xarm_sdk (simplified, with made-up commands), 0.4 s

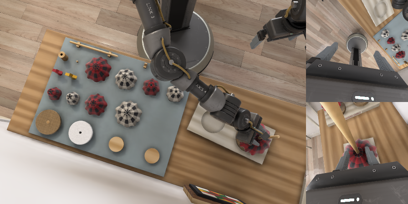R 733 87 125, 44 55 -71, 78 -62 1, 48. L 447 101 409, 0 0 -100, 0 -100 0, 110. Base. Camera 667 -325 1182, -15 4 -99, 23 97 0
right.set_servo_cartesian([733.4, 87.1, 124.8, 179.4, -44.6, 51.9])
right.set_gripper_position(368)
left.set_servo_cartesian([446.6, 101.0, 408.7, 180.0, 0.0, 0.0])
left.set_gripper_position(850)
base.move(0.0, 0.0, 0.0)

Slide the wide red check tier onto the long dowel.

right.set_servo_cartesian([702.3, 9.5, 154.0, 180.0, -45.7, 49.2])
left.set_servo_cartesian([446.4, 100.2, 408.9, 180.0, 0.0, 0.0])
base.move(0.1, 0.0, 0.0)
